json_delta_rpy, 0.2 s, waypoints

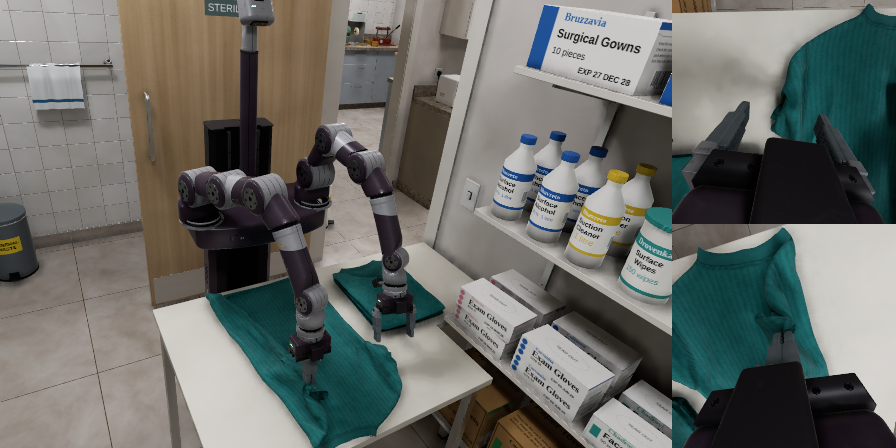R 574 -70 904, 15 -2 -99, -5 -100 1, 3. L 542 222 910, 33 -8 -94, -22 -98 0, 94. Base. Camera 1285 -513 1815, -73 48 -48, 50 86 10

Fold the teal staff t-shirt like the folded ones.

{"right": {"position": {"x": -1.4, "y": -22.3, "z": 0.0}, "rotation": {"roll": 1.5, "pitch": 0.3, "yaw": 1.5}, "grip": 0.00}, "left": {"position": {"x": -0.4, "y": -0.6, "z": 0.5}, "rotation": {"roll": 0.1, "pitch": -0.1, "yaw": 0.2}}, "base": {"forward": 0.1, "left": 0.0, "turn_left": 0.0}}
